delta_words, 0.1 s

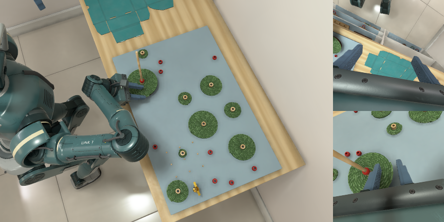R -103 1036 445, 75 64 16, 21 0 -98, 34. L -450 771 689, 0 100 0, -58 0 82, 110. Base. Camera 1116, 0 94 33, 100 0 0

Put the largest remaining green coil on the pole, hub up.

R right 44 down 6 near 35 tipaway 0 L right 0 B500500500
